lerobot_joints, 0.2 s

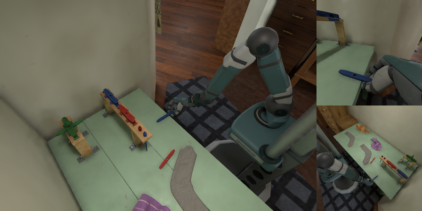R joints -38 28 138 -37 52, 426 330 8, 2 61 -79, 100 -2 0, 8, tips 15 30 124, 16 62 126, 7 43 74. Torso joints 492. Base. Camera -32 755 854, 50 -37 -78, -59 -81 0
{"j1.pos": -37.8, "j2.pos": 28.4, "j3.pos": 137.8, "j4.pos": -37.2, "j5.pos": 52.2, "grip.pos": 8, "thumb_x.pos": 15.1, "thumb_y.pos": 30.2, "thumb_z.pos": 124.5, "index_x.pos": 15.5, "index_y.pos": 62.4, "index_z.pos": 125.7, "middle_x.pos": 6.6, "middle_y.pos": 43.3, "middle_z.pos": 74.1, "t1.pos": 491.9, "forward.pos": 0.0, "left.pos": 0.0, "turn_left.pos": 0.0}

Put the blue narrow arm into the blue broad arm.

{"j1.pos": -37.8, "j2.pos": 28.5, "j3.pos": 137.7, "j4.pos": -37.2, "j5.pos": 52.2, "grip.pos": 1, "thumb_x.pos": 15.1, "thumb_y.pos": 34.8, "thumb_z.pos": 124.5, "index_x.pos": 16.0, "index_y.pos": 56.3, "index_z.pos": 125.7, "middle_x.pos": 6.6, "middle_y.pos": 43.3, "middle_z.pos": 73.5, "t1.pos": 491.9, "forward.pos": 0.0, "left.pos": 0.0, "turn_left.pos": 0.0}
